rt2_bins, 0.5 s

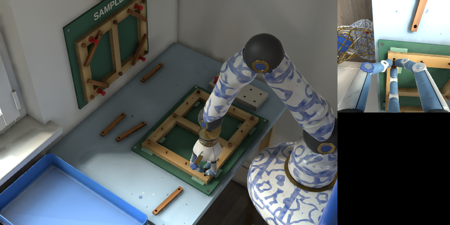R 362 112 55, 0 0 -100, 91 -42 0, 9, tips 0 -12 146, 10 6 145, -12 7 146. Base. Camera -116 966 1352, 41 -55 -72, -80 -59 0

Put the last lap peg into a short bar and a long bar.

0 129 128 119 125 132 128 255 128 128 128 128 128 128 128 128 128 128 128 128
